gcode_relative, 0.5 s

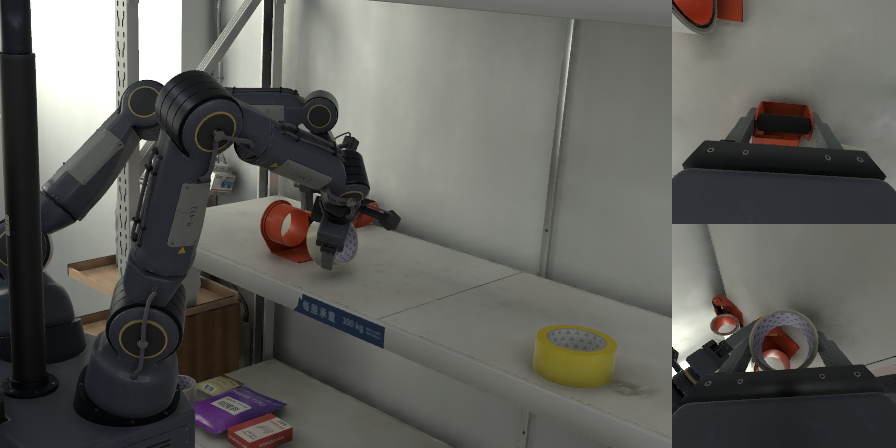R 460 -189 62, 48 55 -68, -64 -30 -70, 87. L 541 -77 48, 10 0 -99, 1 -100 0, 73. Camera -678 -1325 543, 68 68 -27, 71 -70 5

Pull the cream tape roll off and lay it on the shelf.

T1 G91 G1 X5.5 Y-20.8 Z-0.1 A-19.6 B-3.4 C5.1 S77.1
T2 G91 G1 X0.0 Y0.0 Z0.0 A0.0 B0.0 C0.0 S63.4
